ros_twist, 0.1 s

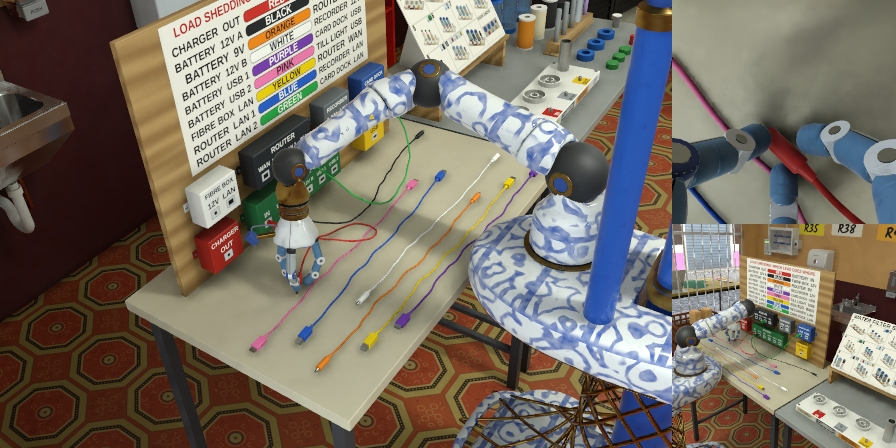R 502 302 18, -9 19 -98, 42 -88 -21, 19, tips 0 -18 147, 15 9 147, -15 9 147. Base. Camera -273 1089 975, 52 -61 -60, -80 -60 -8

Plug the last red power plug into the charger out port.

twist: {linear: {x: -0.003, y: 0.003, z: -0.002}, angular: {x: 0.00, y: 0.00, z: 0.00}}
gripper: {position: 0.021}
thumb: {thumb_x: 0.000, thumb_y: 0.000, thumb_z: 0.000}
index: {index_x: -0.018, index_y: -0.016, index_z: 0.001}
middle: {middle_x: 0.026, middle_y: -0.005, middle_z: -0.002}
cmd_vel: {linear: {x: 0.000, y: 0.000}, angular: {z: 0.00}}
